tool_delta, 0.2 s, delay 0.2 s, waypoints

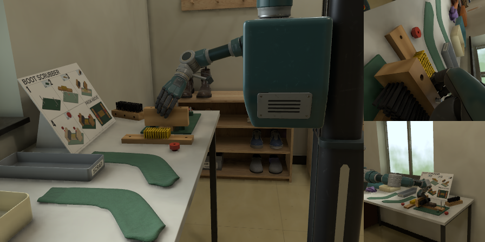R -71 337 1319, -47 88 9, -19 0 -98, 64, tips 15 5 125, 21 84 125, 4 84 126, -12 85 122, -27 84 109. Base. Camera 1176, -1 27 96, 100 5 0

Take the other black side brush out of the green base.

R500500501499500501485t500508500i500497500m500497500r500494500l500497500 B500500500
